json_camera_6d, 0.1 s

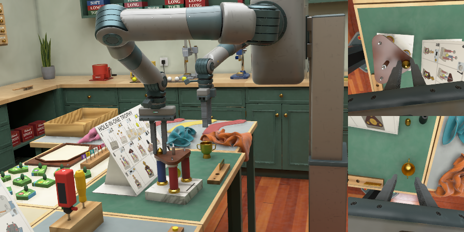R 150 32 1973, 6 97 22, 33 -23 92, 52. L -52 128 1611, 6 97 22, -97 1 23, 24. Base. Camera 642, -6 -97 -22
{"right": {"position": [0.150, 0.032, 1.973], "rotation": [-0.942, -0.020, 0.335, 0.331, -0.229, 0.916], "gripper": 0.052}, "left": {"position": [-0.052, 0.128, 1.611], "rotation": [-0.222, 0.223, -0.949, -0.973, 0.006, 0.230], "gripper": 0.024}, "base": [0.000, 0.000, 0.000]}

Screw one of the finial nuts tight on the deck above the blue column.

{"right": {"position": [0.150, 0.032, 1.973], "rotation": [-0.942, -0.020, 0.335, 0.331, -0.228, 0.916], "gripper": 0.052}, "left": {"position": [-0.052, 0.128, 1.611], "rotation": [-0.222, 0.222, -0.949, -0.973, 0.007, 0.230], "gripper": 0.034}, "base": [0.000, 0.000, 0.000]}
